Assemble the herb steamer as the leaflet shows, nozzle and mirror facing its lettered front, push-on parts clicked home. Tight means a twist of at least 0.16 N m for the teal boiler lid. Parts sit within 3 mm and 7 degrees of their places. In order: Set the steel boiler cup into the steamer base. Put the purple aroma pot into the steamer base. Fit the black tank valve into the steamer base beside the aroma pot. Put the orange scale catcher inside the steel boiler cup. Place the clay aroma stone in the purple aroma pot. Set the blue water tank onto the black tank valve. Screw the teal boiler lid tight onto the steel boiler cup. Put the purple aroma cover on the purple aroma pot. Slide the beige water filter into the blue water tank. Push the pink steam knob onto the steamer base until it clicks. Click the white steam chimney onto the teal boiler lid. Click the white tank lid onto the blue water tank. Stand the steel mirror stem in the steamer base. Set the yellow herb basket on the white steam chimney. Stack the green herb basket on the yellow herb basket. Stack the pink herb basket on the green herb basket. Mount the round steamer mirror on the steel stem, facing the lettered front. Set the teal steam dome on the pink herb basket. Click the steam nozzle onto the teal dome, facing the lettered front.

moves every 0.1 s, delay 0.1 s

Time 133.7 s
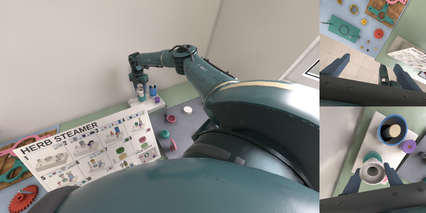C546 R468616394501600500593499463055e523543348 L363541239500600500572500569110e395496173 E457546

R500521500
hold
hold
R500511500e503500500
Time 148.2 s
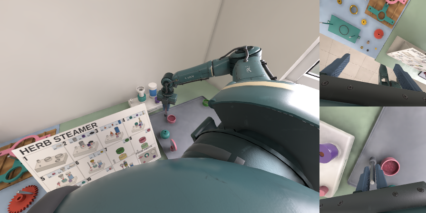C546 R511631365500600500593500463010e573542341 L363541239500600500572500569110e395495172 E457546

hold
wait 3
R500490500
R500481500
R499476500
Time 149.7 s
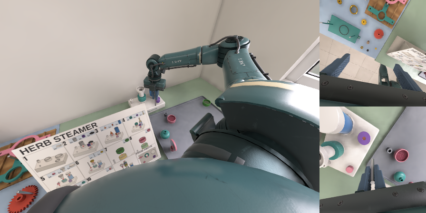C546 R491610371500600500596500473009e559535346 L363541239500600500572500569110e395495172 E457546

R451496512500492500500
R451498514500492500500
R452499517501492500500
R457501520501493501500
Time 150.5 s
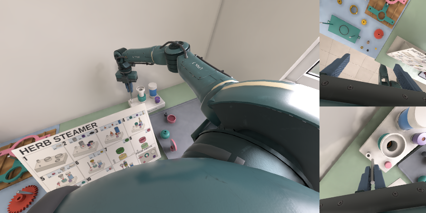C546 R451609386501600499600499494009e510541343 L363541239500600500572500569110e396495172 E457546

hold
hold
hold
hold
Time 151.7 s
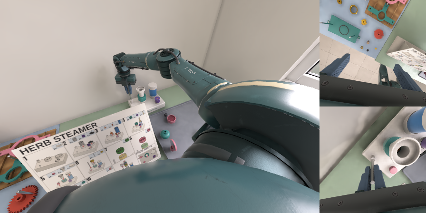C546 R450614387500600501600500495009e509544343 L363541239500600500572500569110e395495172 E457546

hold
R500506500
R500512500
R500515500
R499513500
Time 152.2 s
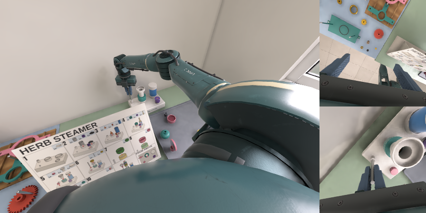C546 R450618387500600501600500495009e508547342 L363541239500600500572500569110e396495172 E457546

R500508500
R500503500
hold
hold
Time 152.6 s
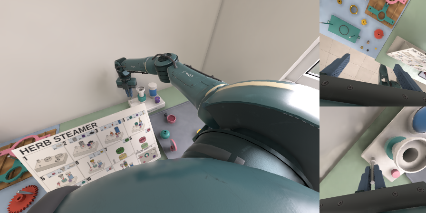C546 R450621387500600501600500495009e507548342 L363541239500600500572500569110e395495172 E457546

R500501500500500500509
R500498500
R500490501
R500479501499500501500
R500472500
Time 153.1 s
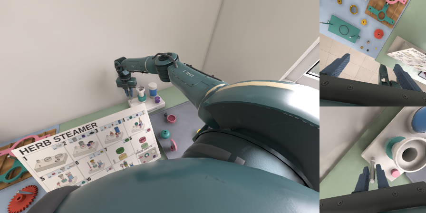C546 R450619387501600501600500495018e508547342 L363541239500600500572500569110e396495172 E457546

R501469499
R503473498
R508480495
R520486490e532482509
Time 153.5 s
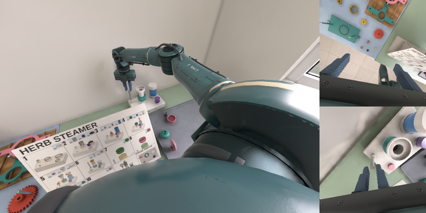C546 R451607387500600500600500495018e511540344 L363541239500600500572500569110e396495172 E457546

R531491484500500499540e545484510
R540497478500500500540e554488509
R544502475500500500540
R545506475499500500540
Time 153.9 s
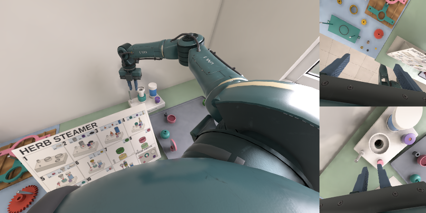C546 R466603379500600501600500495032e536533348 L363541239500600500572500569110e395495172 E457546

R545509475
R546513474
R545514474500500499500
R544516475
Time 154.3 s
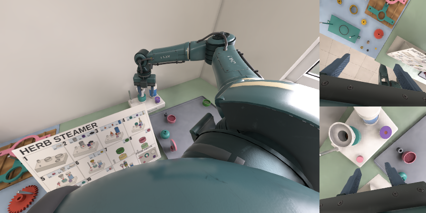C546 R483606369499600500600501495064e553534347 L363541239500600500572500569110e395495172 E457546

R543517475
R543518476
R544519476
R543519476
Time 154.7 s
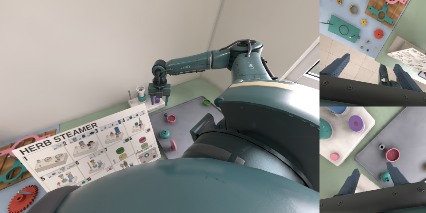C546 R502614358500600500600500495068e573538341 L363541239500600500572500569110e395495172 E457546

R543519476
R543519477
R544519477
R545518477e535507461
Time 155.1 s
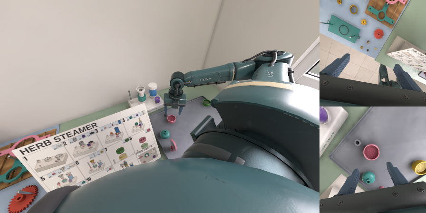C546 R522622347500600500600500495068e590542329 L363541239500600500572500569110e395495172 E457546

R545517477e534506458
R544516477e530504456
R544515477e527500454
R543514477e523499453
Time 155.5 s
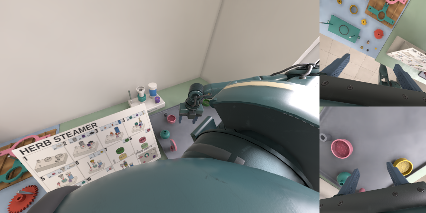C546 R544630336500600500600500495068e608545306 L363541239500600500572500569110e395495172 E457546

R540512479
R531509484
R522507488
R511504493
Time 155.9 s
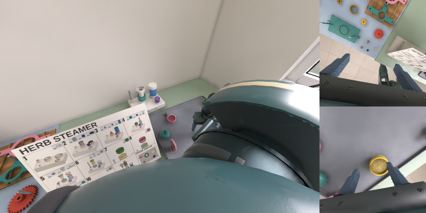C546 R559635328500600500600500495068e613542291 L363540239500600500572500569110e395495172 E457546

hold
hold
hold
hold
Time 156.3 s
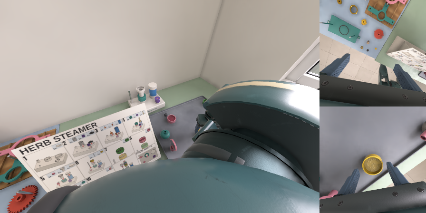C546 R561635326500600500600500495068e614541290 L363540239500600500572500569110e396495172 E457546

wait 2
R499501500
hold
R500500500
hold
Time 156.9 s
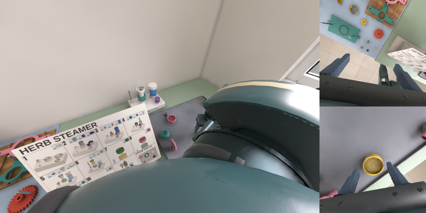C546 R561635326500600500600500495068e614542291 L363540239500600500572500569110e396495172 E457546

R500501500
R501508500
R501514500501500500500
R501515500e496499512
R500513500e496496514
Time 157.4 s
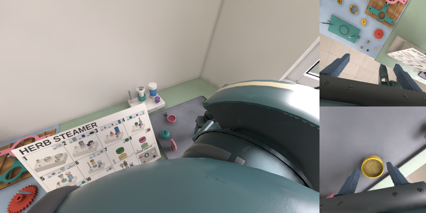C546 R561639326500600500600500495068e613542292 L363540239500600500572500569110e395495172 E457546

R500508499
hold
hold
R500499500500500500484
hold
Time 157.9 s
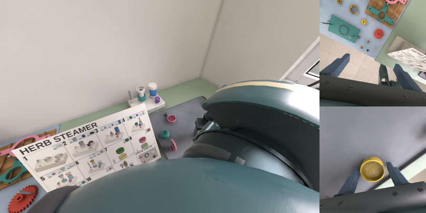C546 R561642326500600501600500495068e612541296 L363541239500600500572500569110e395495172 E457546

R500500500
hold
hold
R500500500500500500496
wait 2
R495496504e499498507
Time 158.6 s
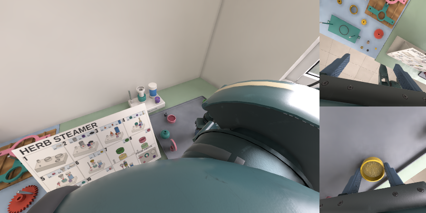C546 R561642326500600501600500495055e612541296 L363541239500600500572500569110e395495172 E457546

R489491508e495494514 Le500500500
R480487514499500500500
R472484520
R465481526
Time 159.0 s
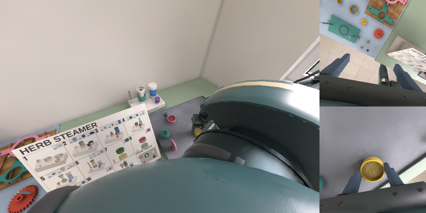C546 R553637332500600500600500495055e609541304 L363541239500600500572500569110e395495172 E457546

R461479528
R459478528
R460478528
R461478528
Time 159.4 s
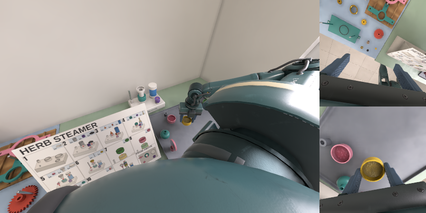C546 R535628345500600500600500495055e599542320 L363541239500600500572500569110e395495172 E457546

R460478528
R460478528
R459478528
R460478528e465493527 Le500500500
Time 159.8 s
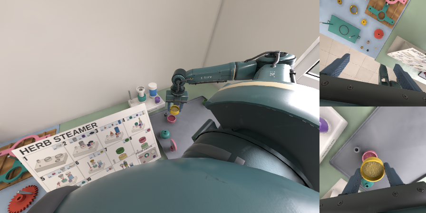C546 R520619356500600500600500495055e589543330 L363541239500600500572500569110e395495172 E457546

R461478528e464490524
R461478529e463491521
R460480528e461493519
R460480529e458493517
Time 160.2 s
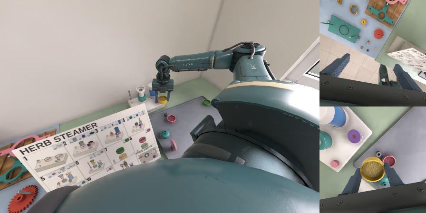C546 R502610368500600500600500495055e573539341 L363541239500600500572500569110e395495172 E457546

R460481530e457492514
R460484531e453494512
R460487531e451496509
R461493530e449500506
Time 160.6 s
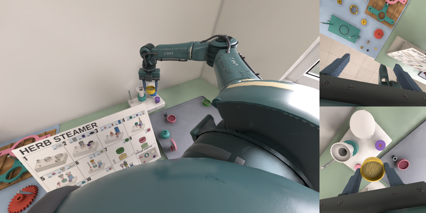C546 R482601383500600499600499495055e547536348 L363541239500600500572500569110e395495172 E457546

R464497528e450501502
R472501522
R480503516
R490503509
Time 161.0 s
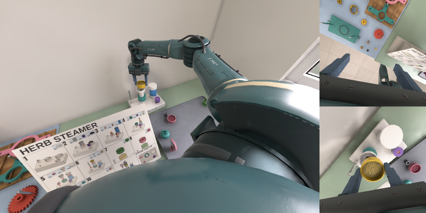C546 R470601392501600500600499495055e531537348 L363541239500600500572500569110e396495172 E457546

hold
hold
hold
hold
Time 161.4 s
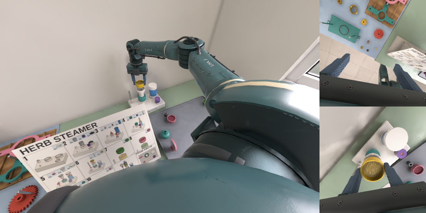C546 R468601394500600500600500495055e527538348 L363541239500600500572500569110e395495172 E457546

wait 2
R501500501
hold
R500500500
hold
R500501499
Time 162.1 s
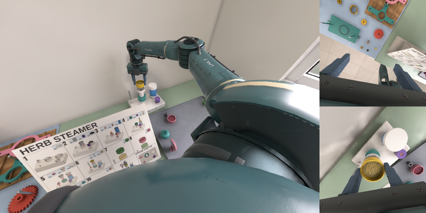C546 R469601394500600500600500495055e527538348 L363541239500600500572500569110e395495172 E457546

R499506499
R499512499
R499513499
R500510500
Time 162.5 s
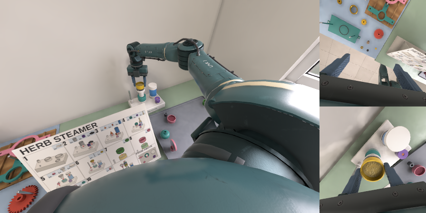C546 R468605393500600500600500495055e527539348 L363541239500600500572500569110e395495172 E457546

R500508500
R500507500
hold
hold
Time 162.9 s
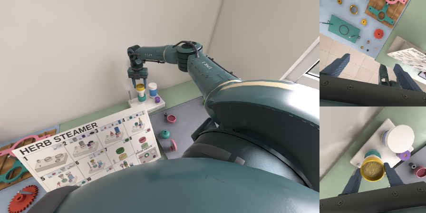C546 R468608393500600500600500495055e526541348 L363541239500600500572500569110e395496172 E457546

R500501500500500500510
R500499500500500500509
R501490500
R501481500
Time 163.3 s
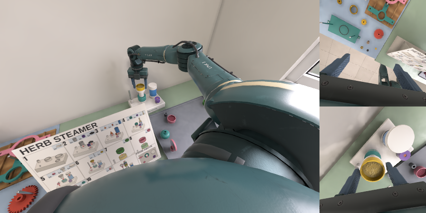C546 R468607393501600500600499495064e527540348 L363541239500600500572500569110e395495172 E457546

R506480500
R514484500499501500500
R529489500499503500500
R541493500500503500504
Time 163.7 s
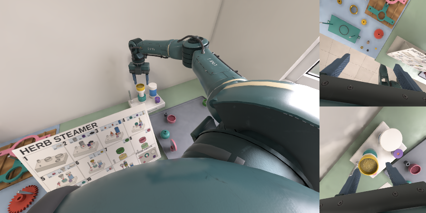C546 R473599393500600500600500494064e531537348 L363541239500600500572500569110e396495172 E457546

R550500499500504500500
R553506499500504500500
R553511499500505500500
R552514499500505500500
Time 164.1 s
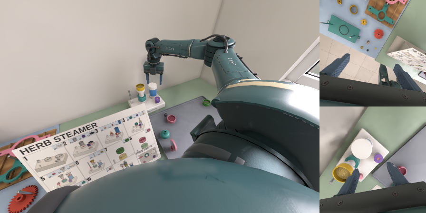C546 R498601393500600500599500486068e556537347 L363541239500600500572500569110e395496172 E457546

R551517499500505500500
R551518500500505500500
R550520500499506500500
R550521499499506500500
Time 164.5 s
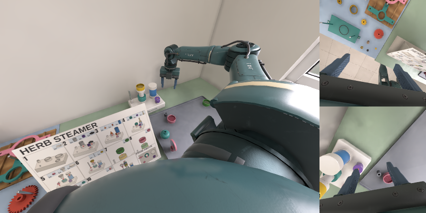C546 R520609393499600500598501478068e573540341 L363541239500600500572500569110e395496172 E457546

R550522499500506499500
R550523500500506499500
R549522500500505500500
R550522500500505500500
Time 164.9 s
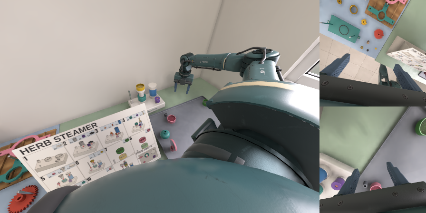C546 R539617392500600500596500471068e581542336 L363541239500600500572500569110e395496172 E457546

R550521500500506500500
R550520501500506500500
R551519501500505500500
R551517501500504500500
